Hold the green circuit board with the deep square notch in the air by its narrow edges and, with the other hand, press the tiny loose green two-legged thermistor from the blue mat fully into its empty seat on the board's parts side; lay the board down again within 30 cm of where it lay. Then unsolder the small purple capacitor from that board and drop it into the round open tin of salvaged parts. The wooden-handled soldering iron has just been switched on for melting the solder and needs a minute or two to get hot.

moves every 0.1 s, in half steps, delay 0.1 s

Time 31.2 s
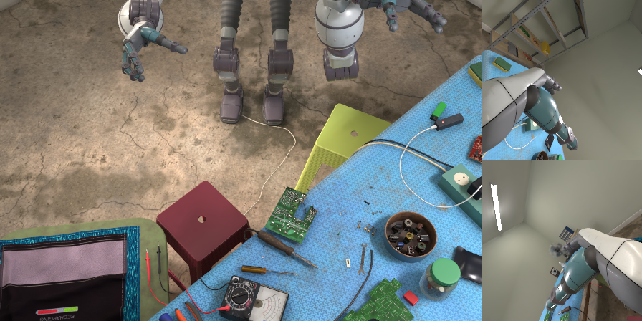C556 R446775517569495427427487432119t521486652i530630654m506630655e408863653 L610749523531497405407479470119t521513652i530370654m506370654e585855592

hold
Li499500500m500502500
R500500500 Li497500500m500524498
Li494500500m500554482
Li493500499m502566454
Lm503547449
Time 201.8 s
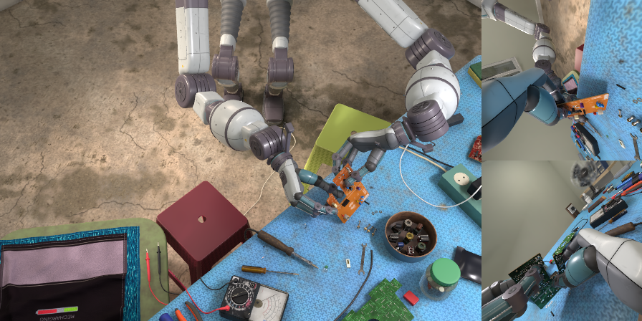C556 R561831442592519465466494406023t521527657i524585656m507554641e461869574 L568817452445541427569474433000t522453652i529437654m506431654e647822570

Rt500499500i500501500
hold
Rt500498500i500502500
Rt500500499m501494485
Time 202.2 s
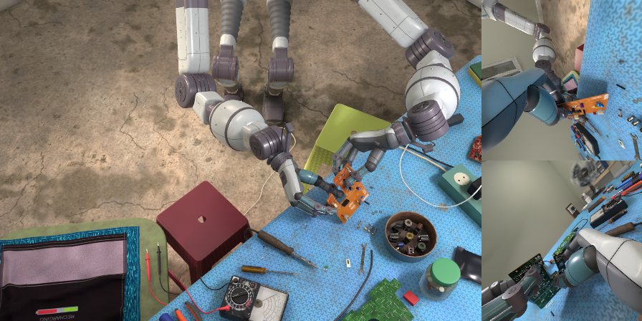C556 R561831442592519465466494406024t521526657i524586656m507554641e461869574 L568817452445541427569474433000t522453652i529437654m506431654e647822570

Rt500501498i499503499m502494468
Rt500501497i498505498m501497468
Rt500498498i498507499m501502477
Rt500495498i499509499m500503487
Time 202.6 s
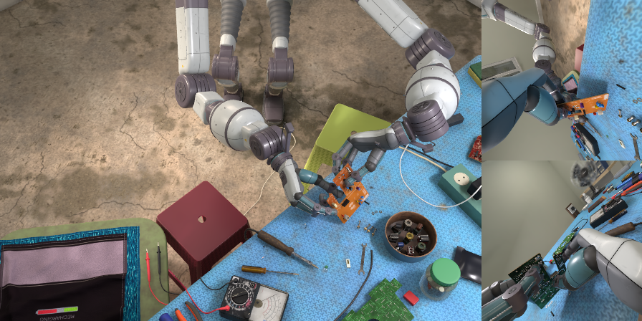C556 R561831442592519465466494406022t521527654i522590655m508549608e461869574 L568817452445541427569474433000t522453652i529437654m506431654e647822570

R498500502t500493499i499509500m500504489
R494498501t500491500i500510500
R491498503t500490500i500510500m500502496
R491498503t500489500i500511500m500501498
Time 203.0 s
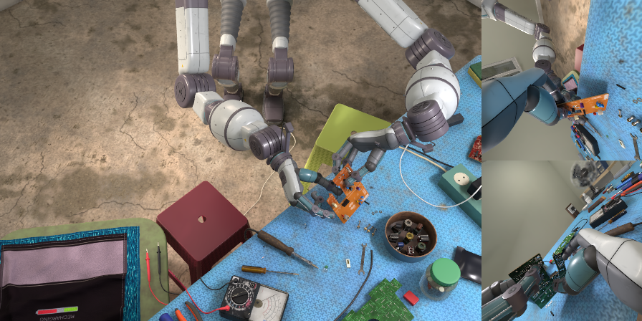C556 R560830443592519465466494406042t521517653i521604655m509553594e460869574 L568817452445541427569474433000t522453652i529437654m506431654e647822570

R491498503t500489500i500511500 L498498498501496504500
R489498502t500489500i500511500 L495494495504488513500
R489498502t500489500 L491492494505480517500e509512516
R491498503t500489500i500510500 L489492494507478519500e511514518
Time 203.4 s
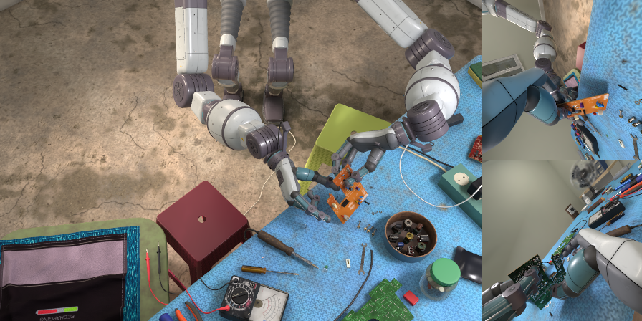C556 R558830443592519465466494406063t521503654i521618655m509554593e458869574 L567816450448539424576481438000t522453652i529437654m506431654e648823572

R491496503t500491500i500510499 L491492494507480519500t501481492i500514494m500506497e509516518
R489498502t500491500i500508499 L491492492507480519500t501478491i500516493m500507497
R489498502t500491499i500505499 L491492492505478519500t501482494i499513495m500506498
R491498503t500493498 L489490494504478521500i498512495
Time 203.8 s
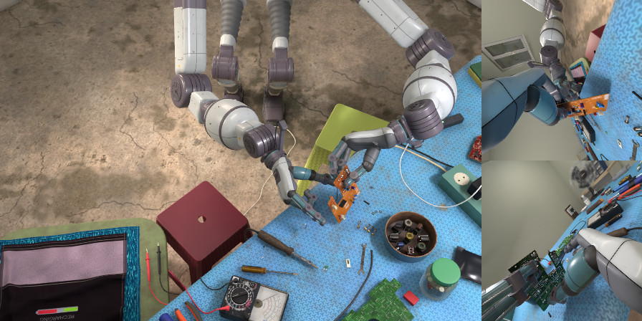C556 R556830443592519465466494406079t521492653i521628653m509554593e457870575 L566814449454537419586494449000t522453652i532438654m506430654e649827575

R491496504 L491492494504480521500t501479492i498513494m500507497
R491496503 L491492492507480519500t502476490i499516492m500508496
R493496503 L491492492507480519500t503473488i499518491m500509495
R497492504 L489490494505480519500
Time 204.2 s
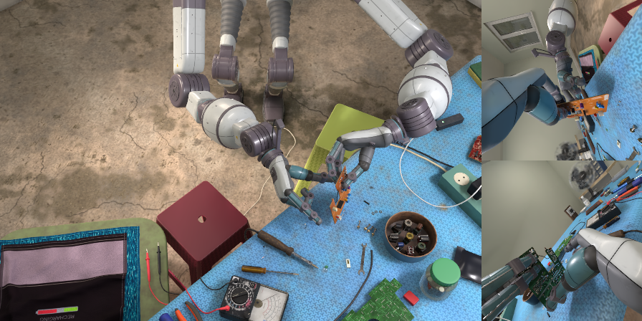C556 R554829444592519465466494406085t521486651i521630653m509554593e455870575 L564812447463534414593511464000t521452652i528437654m505431654e650830578

R500492502 L491494494505482517500t504473489i501520491m501510496e508504514
R504492501 L491492494503484515500
R506494501 L495492495502486513500
R508494501 L494496497502490511500
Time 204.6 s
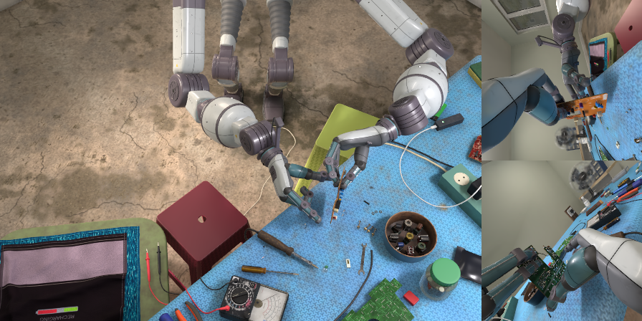C556 R555827445592519465466494406085t521486651i521630653m509554593e456870575 L563810445470533411595522476000t521453652i529438654m506432654e651831580

R506494499 L496498497503494507500
L498500500
hold
hold
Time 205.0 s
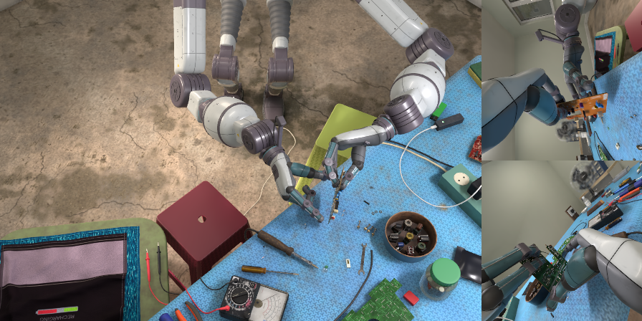C556 R556826444592519465466494406085t521486651i521630653m509554593e456869574 L562810445471534410594526479000t521453652i529438654m506432654e651831581

hold
hold
hold
hold
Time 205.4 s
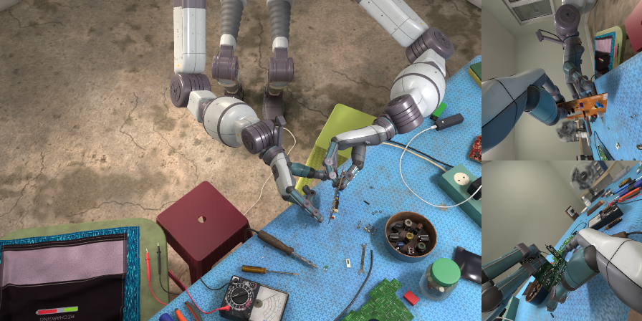C556 R556826444592519465466494406085t521486651i521630653m509554593e456869574 L562810445471534410594526479000t521453652i529438654m506432654e651831581

hold
hold
hold
hold
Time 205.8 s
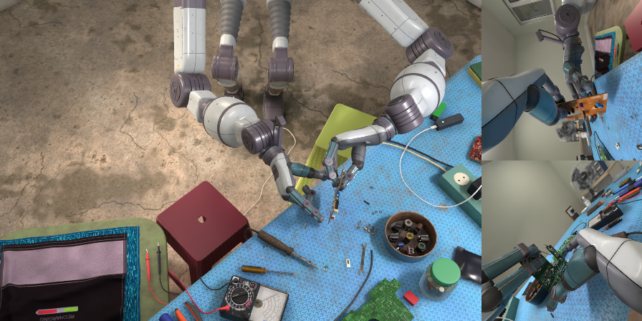C556 R556826444592519465466494406085t521486651i521630653m509554593e456869574 L562810445471534410594526479000t521453652i529438654m506432654e651831581

hold
hold
hold
Lt505472488
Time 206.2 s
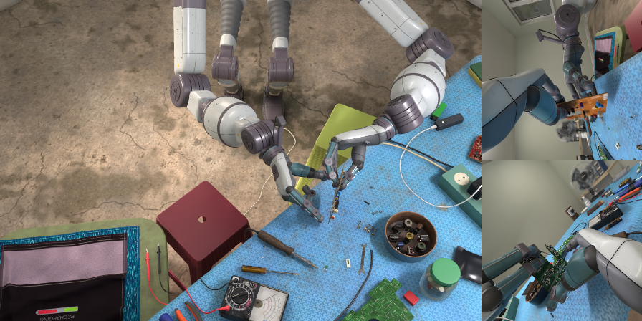C556 R556826444592519465466494406085t521486651i521630653m509554593e456869574 L562810445471534410594526479000t521453652i529438654m506432654e651831581

Lt505474489i500517492m500508496
R509502496 Lt504477491i500515493m500507497
R518502491500498500500 Lt504480492i500514494m500506497
R522502490 Lt503481493i500513494m501505497
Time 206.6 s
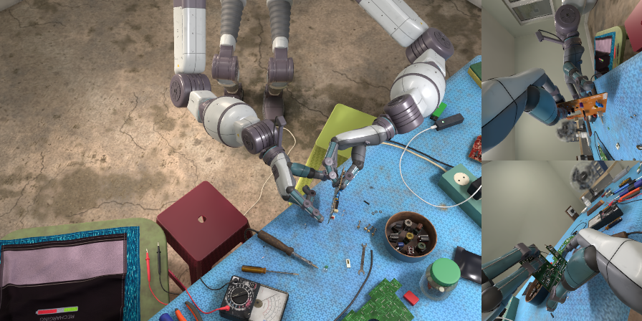C556 R557827444592519466466494406085t521486651i521630653m509554593e458869573 L562810445471534410594526479000t521453652i530438654m506432654e651831581

R518502489500498500500 L500500500t503483494i499512495m501505498
R514502492 Lm500504498
R509500496 Lt503484495i500511495
R509502497502498500500 Lt503485495
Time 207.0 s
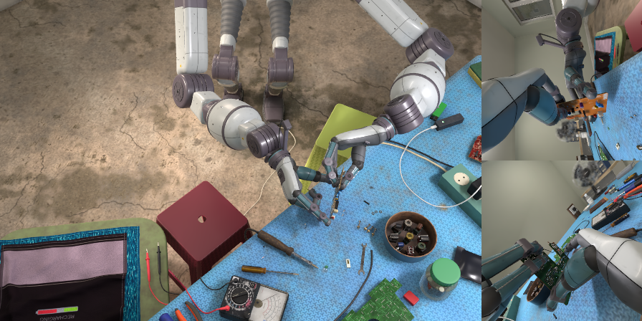C556 R561827442592519467467494406085t521486651i521630653m509554593e460867572 L562810445471534410594526479000t521453653i529437654m506432654e651831581

R507500497
R503500496500500500500 Li499510496
Rt500497499
Rt500496499
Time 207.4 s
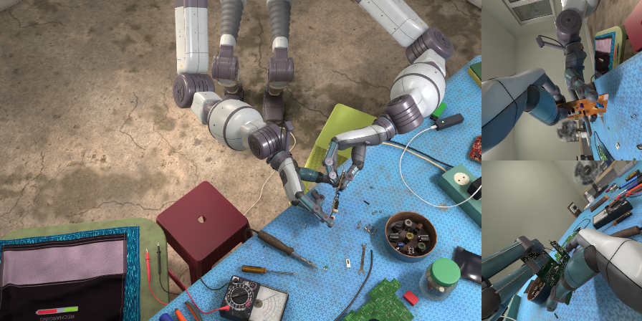C556 R562827441593520468468494405086t521486651i521630653m509554593e460866571 L562810445471534410594525479000t522454653i530437654m506432654e651831581

R500498500
Rt501502501
hold
hold
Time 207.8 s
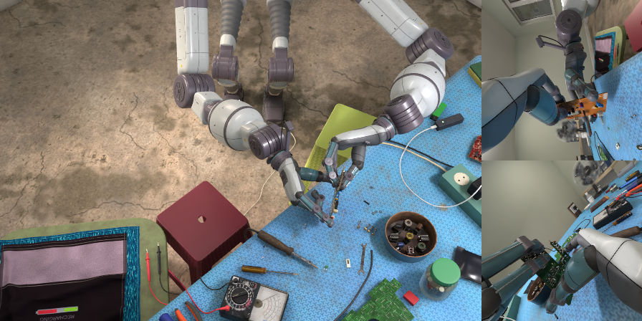C556 R562827441593520467468494405087t521485651i521630653m509554593e460866571 L562810445471534410594526479000t522453653i529437654m506432654e651831581

hold
hold
hold
hold
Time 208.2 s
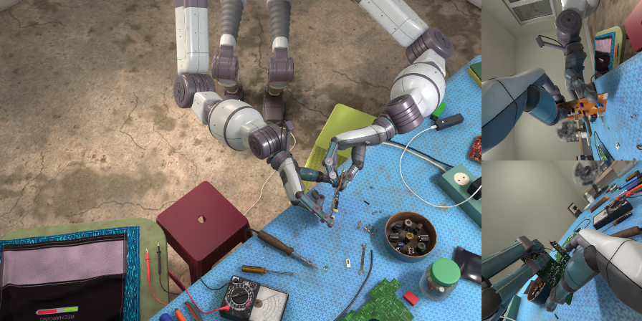C556 R562827441593520467468494405086t522485651i521630653m509554593e460866571 L562810445471534410594526479000t522453653i529437654m505432654e651831581

hold
hold
Lt503485495
hold
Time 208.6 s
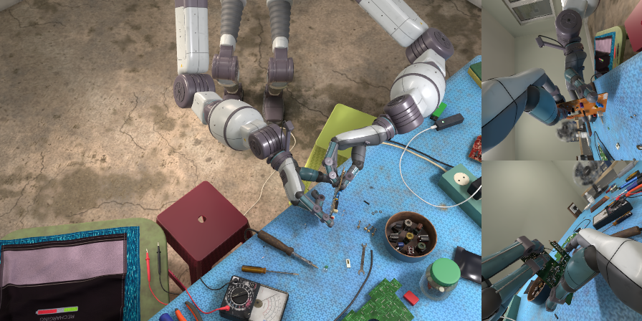C556 R562827441593520467468494405086t522485651i521630653m509554593e460866571 L562810445471534410594526479000t522453653i529437654m506432654e651831581

hold
hold
hold
R500500502500496502500
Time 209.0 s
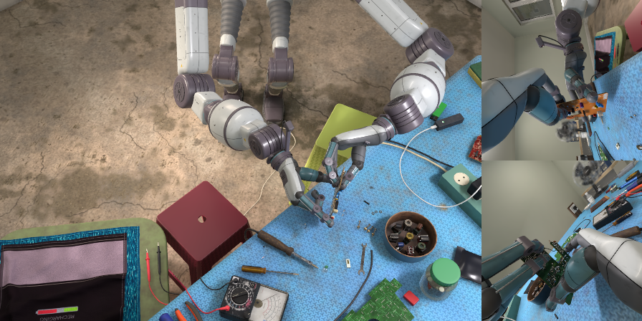C556 R562827441593520467468494405086t522485651i521630653m509554593e460866571 L562810445471534410594526479000t522453653i529437654m506432654e651831581

R498502502500492502500e468484486
Re472486487 L500500500
hold
hold
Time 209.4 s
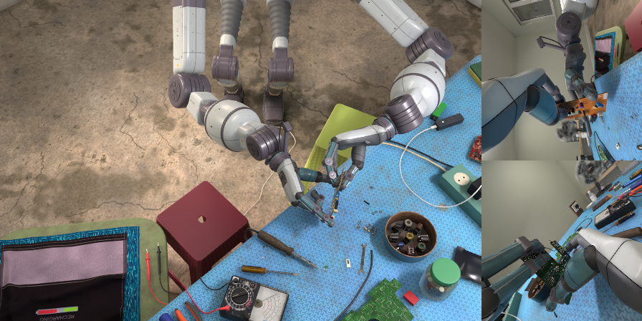C556 R561828442593520471471494404086t522486651i521630653m509554593e456864569 L562810445471534410594526479000t522453653i529437654m506432654e651831581

R500498500
hold
hold
hold
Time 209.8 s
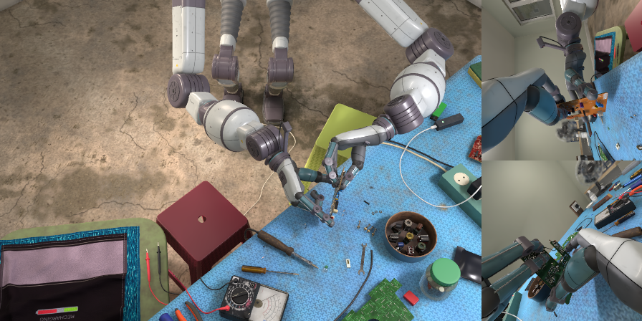C556 R561827442593520471471494404086t522486651i521630653m509554593e456864569 L562810445471534410594526479000t522453653i529437654m506432654e651831581

Rt500505502i500491502
Rt500508502i500489502
Rt500508501i500490501
Rt499507502i500493502
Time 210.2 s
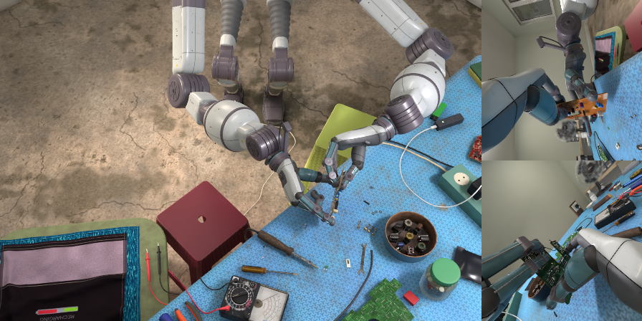C556 R561827442593520471471494404079t522489652i521622654m509554593e456864569 L562810445471534410594526479000t522454653i529437654m506432654e651831581

Rt500520505i501481504m500500497
Rt500532505i502468503m500499496
Rt500534504i502464502m500500496
Rm500500496
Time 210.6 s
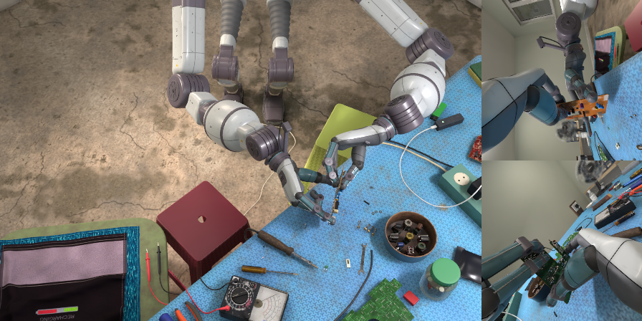C556 R561827442593520471471494404074t522493654i521621655m509554590e456864569 L562810445471534410594525479000t522454653i529438654m506432654e651831581

Rm500500496
Rm500500496
Rm500500496
hold
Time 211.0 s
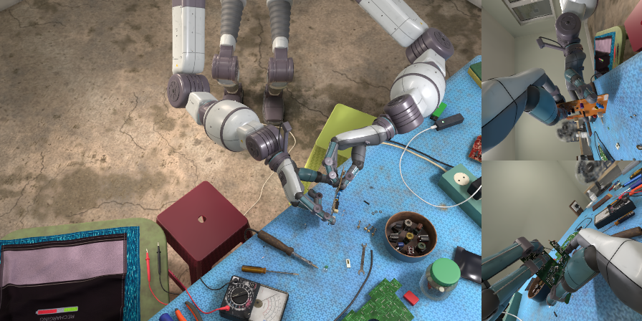C556 R561827442593520471471494404074t522493654i520620655m509554584e456864569 L562810445471534410594525479000t522454653i529438654m506432654e651831581

Ri503466502m500500496
hold
hold
Rt499532503m500501498
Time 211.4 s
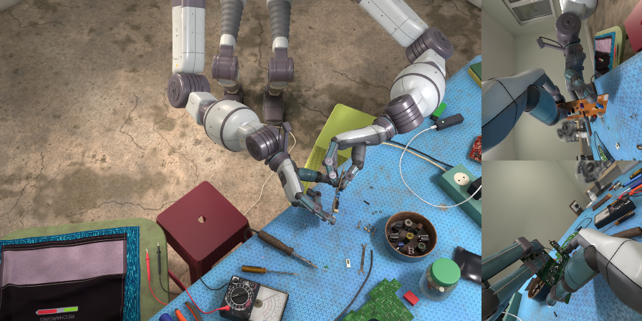C556 R561827442593520471471494404074t522493654i521620655m509554580e456864569 L562810445471534410594525479000t522454653i529438654m506432654e651831581

hold
hold
Rm499498505
Rm499500508
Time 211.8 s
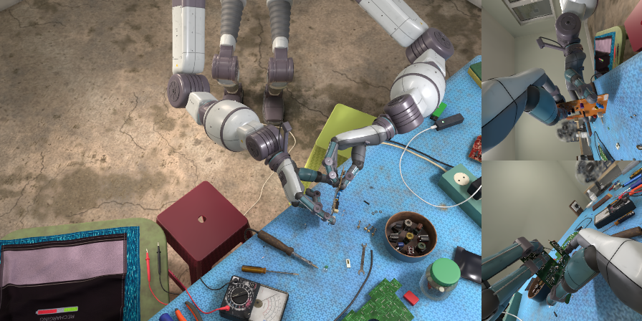C556 R561827442593520471471494404074t522493654i521620655m509555579e456864569 L562810445471534410594525479000t522454653i529438654m506432654e651831581

Rm500500508
Rt499532503m500501508
Rm500500507
Rm500500506
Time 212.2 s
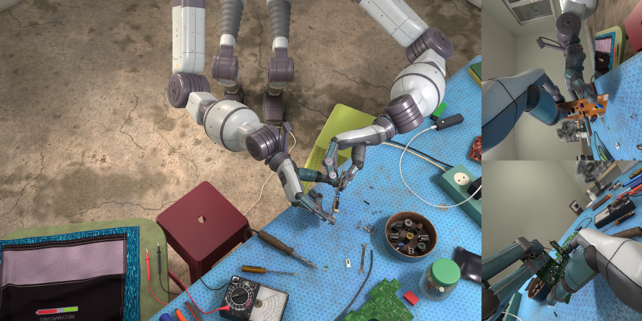C556 R561827442593520471471494404074t522493654i521620655m508554590e456864569 L562810445471534410594525479000t522454653i529438654m506432654e651831581

Rm500499505
Rm500498504
Lm501503499
hold
